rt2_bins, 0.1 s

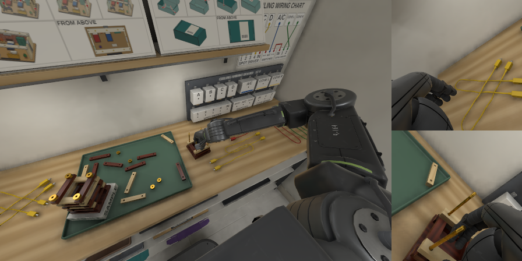R 482 -221 74, 0 0 -100, 100 7 0, 21, tips 13 23 104, 20 56 105, 6 56 105, -8 34 54, -18 33 49. L 402 520 203, 0 0 -100, -97 -26 0, 81, tips 13 10 103, 18 -89 104, 3 -90 105, -11 -90 102, -24 -88 86. Base. Head -25 44. Camera 127 -34 565, 65 -30 -69, -42 -91 0

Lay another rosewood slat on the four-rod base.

0 130 134 141 128 128 126 189 128 128 128 128 128 128 128 128 128 128 128 128 128 128 128 128 128 128 128 128 128 0 128 128 128 128 128 128 128 128 128 128 128 128 128 128 128 128 128 128 128 128
